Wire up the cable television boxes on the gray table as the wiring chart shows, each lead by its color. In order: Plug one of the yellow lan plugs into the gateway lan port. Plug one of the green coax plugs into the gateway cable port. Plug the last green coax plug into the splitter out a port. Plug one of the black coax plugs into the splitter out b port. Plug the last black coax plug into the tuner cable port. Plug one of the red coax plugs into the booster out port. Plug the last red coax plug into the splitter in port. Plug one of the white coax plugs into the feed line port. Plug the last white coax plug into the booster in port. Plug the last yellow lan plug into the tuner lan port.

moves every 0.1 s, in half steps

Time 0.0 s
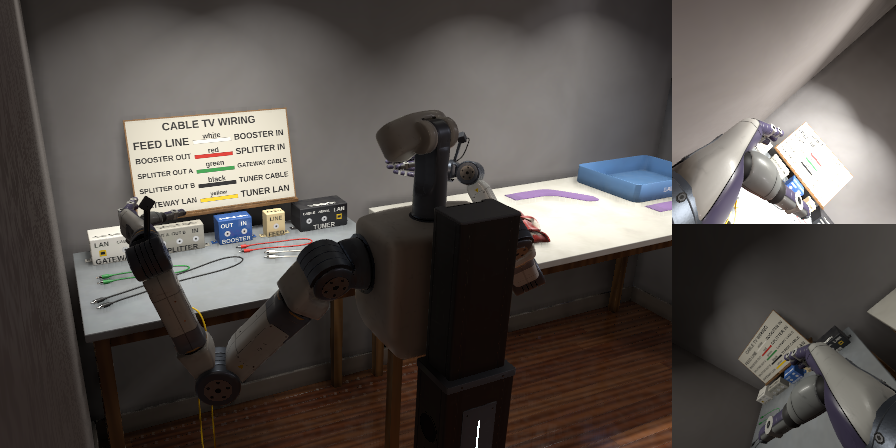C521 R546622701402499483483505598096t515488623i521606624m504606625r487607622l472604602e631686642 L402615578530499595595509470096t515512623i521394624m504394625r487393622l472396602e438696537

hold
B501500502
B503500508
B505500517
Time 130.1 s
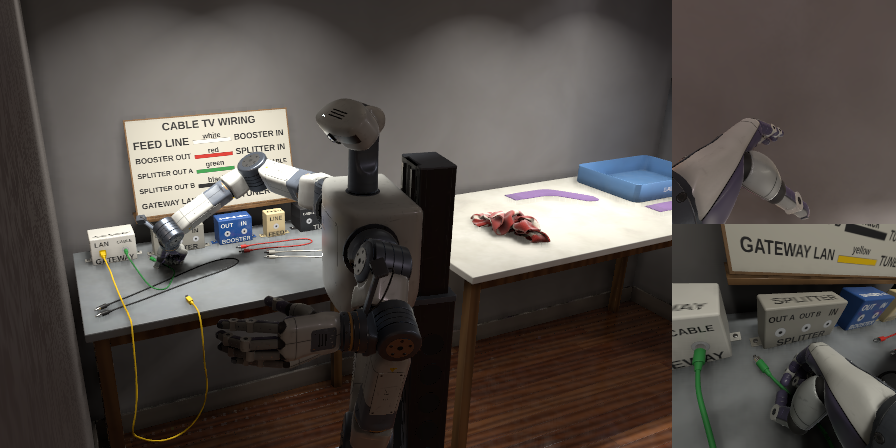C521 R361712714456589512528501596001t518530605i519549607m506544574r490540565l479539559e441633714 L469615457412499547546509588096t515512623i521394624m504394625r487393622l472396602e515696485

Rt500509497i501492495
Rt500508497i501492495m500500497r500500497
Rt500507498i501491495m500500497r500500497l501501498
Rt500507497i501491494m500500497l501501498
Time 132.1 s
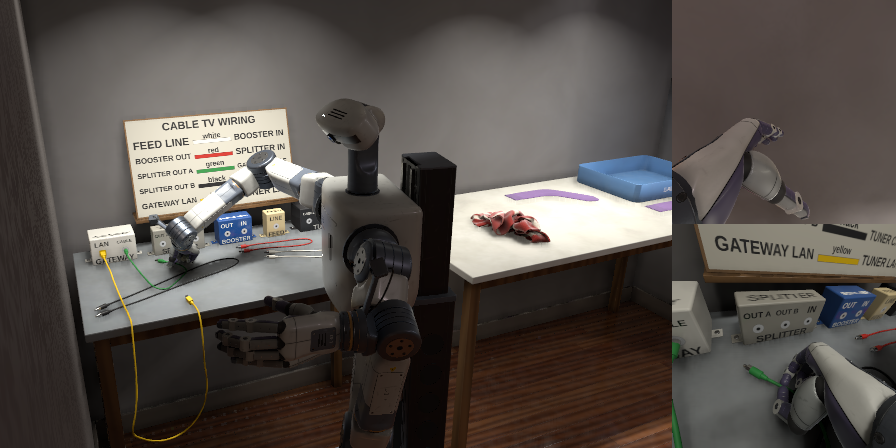C521 R372711711456589512528501596000t518535606i520549608m507545563r490543556l478542551e448633720 L468614457412499547547509588096t515512623i521394624m504394625r487393622l472396602e515696485

R531504494m500500501r500500501l500499501
R519506496
R508504498
Rl501500500
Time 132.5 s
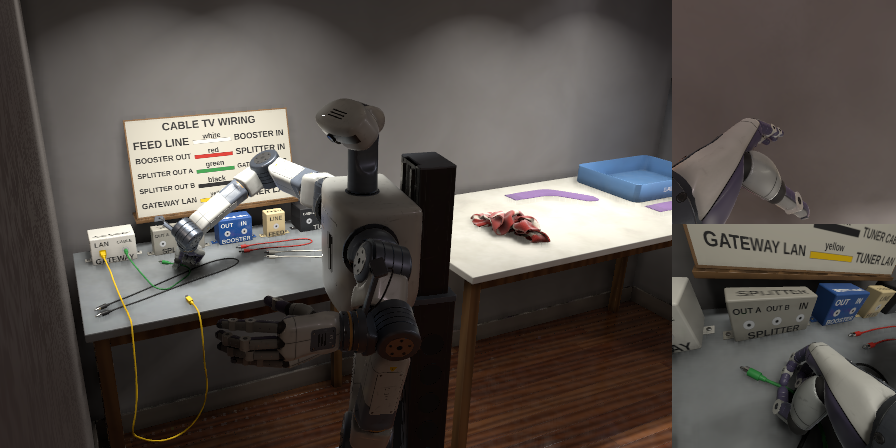C521 R376712711456589513528500596000t518535607i521549608m507545564r490542557l478541552e450633721 L468614457412499547547509588096t515512623i521394624m504394625r487393622l472396602e515696485

hold
Rl501500500
Rm500500501
Rt500502499i500497497m500499502r500500501l500500501
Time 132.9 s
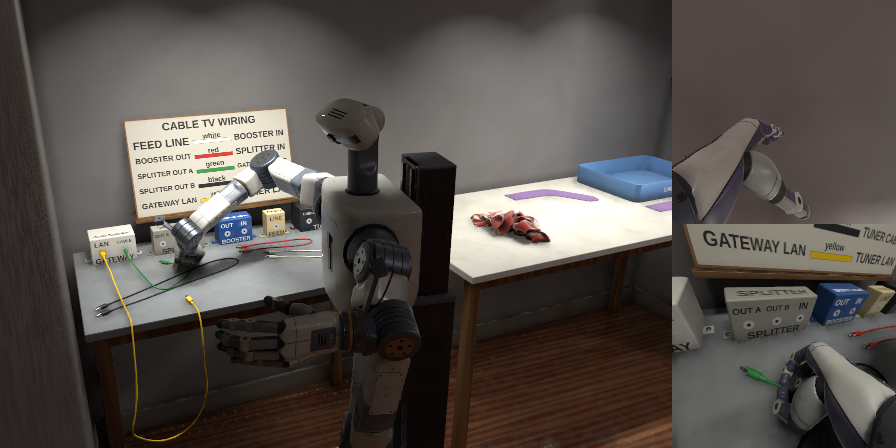C521 R376712711456589512528500596000t518535607i521549608m507545564r490542557l478541552e450633721 L468615457412499547547509588096t515512623i521394624m504394625r487393622l472396602e515696485

Rt500496501i499507499m500499505r500499504l501498503
Rt499492500i498516500m500498508r501497505l500499504
Rt499491501i498518500m500499508r500498507l500499503
Ri497513500l500500502
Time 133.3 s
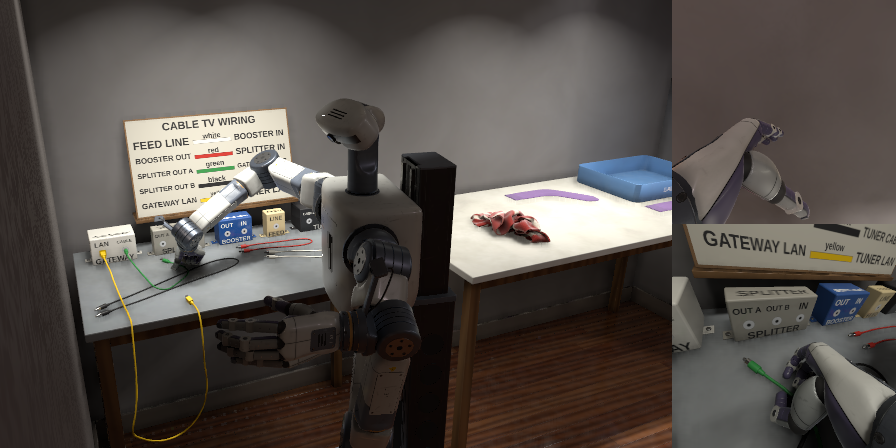C521 R376712711456589512528500596013t517527607i519565608m507543573r490540563l478540556e450633721 L468615457412499547547509588096t515512623i521394624m504394625r487393622l472396602e515696485

Rt500498500l500500502
Rt500500499r500500502
Rl500500502
hold
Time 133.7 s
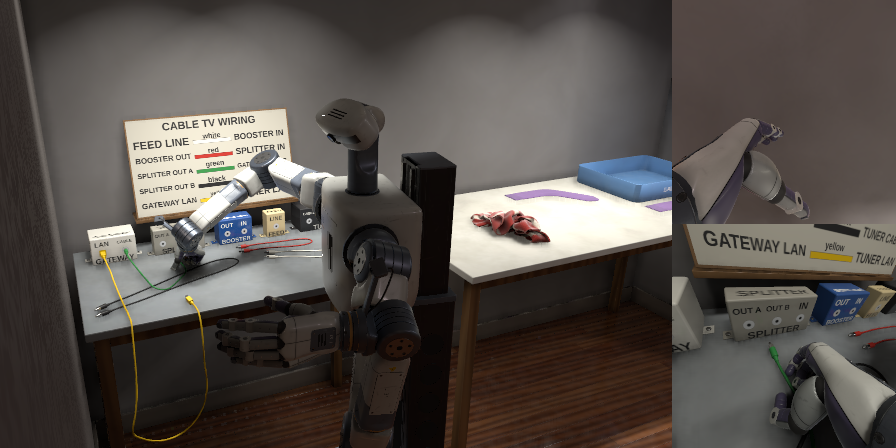C521 R376712711456589512528500596015t517526606i517569608m507543574r490540566l478540558e450633721 L468615457412499547547509588096t515512623i521394624m504394625r487393622l472396602e515696485

hold
Rl501500501
hold
hold
